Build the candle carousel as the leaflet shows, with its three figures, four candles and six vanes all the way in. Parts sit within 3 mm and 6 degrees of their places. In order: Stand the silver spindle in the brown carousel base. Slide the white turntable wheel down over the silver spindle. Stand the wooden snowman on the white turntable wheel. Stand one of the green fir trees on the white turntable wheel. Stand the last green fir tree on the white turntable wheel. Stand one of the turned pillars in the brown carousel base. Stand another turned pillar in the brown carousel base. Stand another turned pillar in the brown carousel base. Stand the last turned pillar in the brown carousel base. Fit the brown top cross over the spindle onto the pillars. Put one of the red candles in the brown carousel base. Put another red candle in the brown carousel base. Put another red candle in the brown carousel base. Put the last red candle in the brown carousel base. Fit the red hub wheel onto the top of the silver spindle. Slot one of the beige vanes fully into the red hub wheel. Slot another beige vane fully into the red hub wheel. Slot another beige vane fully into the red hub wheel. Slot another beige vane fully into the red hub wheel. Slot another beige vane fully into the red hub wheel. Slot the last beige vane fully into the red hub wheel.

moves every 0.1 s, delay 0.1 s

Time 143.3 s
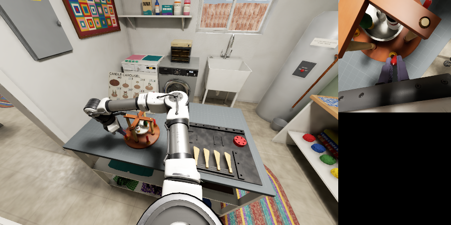C542 R432635358527595516553499415011e505568335

R501500501
hold
R500500501
R499502500
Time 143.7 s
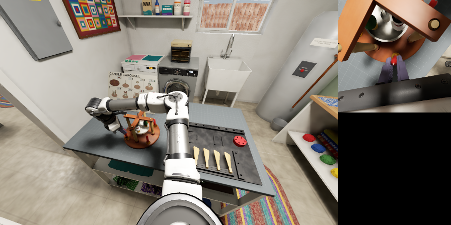C542 R432635359526595516553500415011e505569336

R498504499
R498506499
R499506500
R500506500
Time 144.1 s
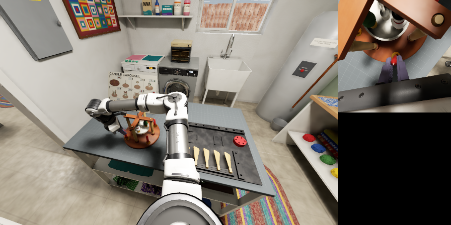C542 R432637359526595516553499415011e505569336

R500506500
R500506500
R500505500
R500505500
